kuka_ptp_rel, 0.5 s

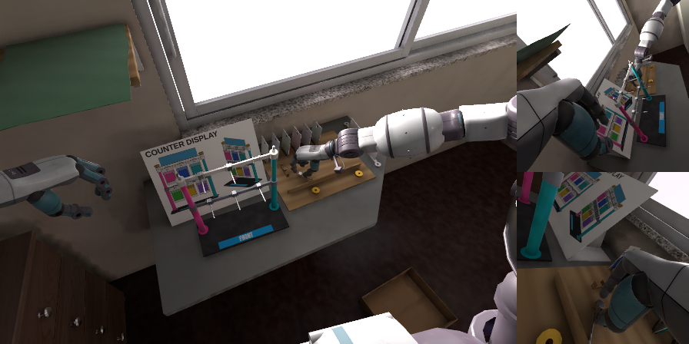R joints 115 35 -115 96 61 -18 30, 772 10 39, 11 15 -98, 60 78 19, 11, tips 21 36 153, 23 80 155, 8 55 93. L joints 119 104 -74 105 128 -71 -45, 507 584 419, 15 -14 -98, -69 70 -21, 24, tips 21 -35 153, 30 -80 155, 6 -80 155. Torso joints 430. Base. Camera 132 279 865, 63 -9 -77, -21 -98 -5

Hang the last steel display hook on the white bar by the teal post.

R: PTP_REL {A1 0.00, A2 0.03, A3 0.02, A4 0.05, A5 -0.05, A6 -0.02, A7 0.03}
R: GRIP(0.0)
R: SET_thumb({thumb_x 0.0, thumb_y 9.1, thumb_z 0.4})
R: SET_index({index_x 1.2, index_y -9.7, index_z 0.2})
L: GRIP(24.7)
